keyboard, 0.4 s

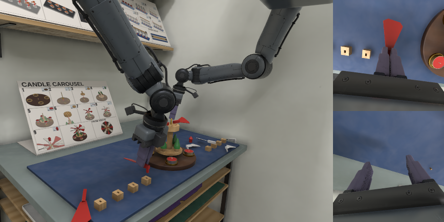R 48 233 1095, -17 98 1, -7 0 -100, 74. L -52 277 613, -22 96 17, 62 0 78, 7. Base. Camera 1203, 1 19 98, 100 -7 0

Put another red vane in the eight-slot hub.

L> d8 r88 w32 x7
